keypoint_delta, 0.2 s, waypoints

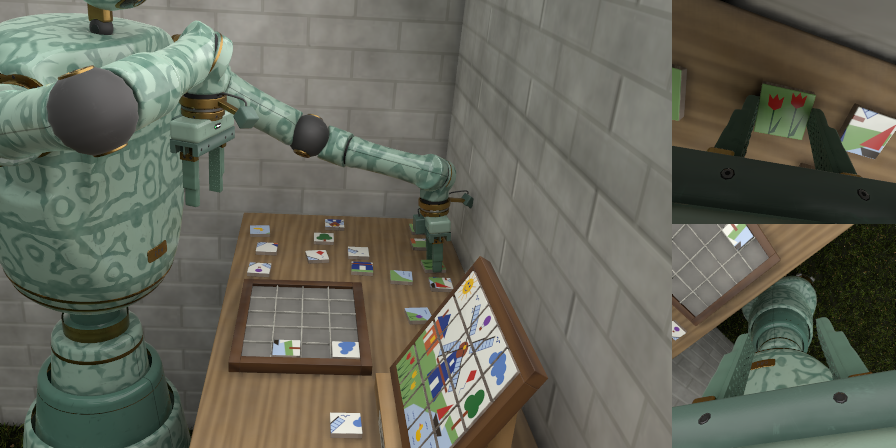R -182 401 1013, 0 100 -1, -35 -1 -94, 60. L 260 705 1421, 11 99 1, 11 -1 -99, 47. Base. Camera 1504, 2 40 91, 100 -5 0

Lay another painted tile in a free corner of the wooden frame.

R500500500 L500490501498500504500500494 B500500500
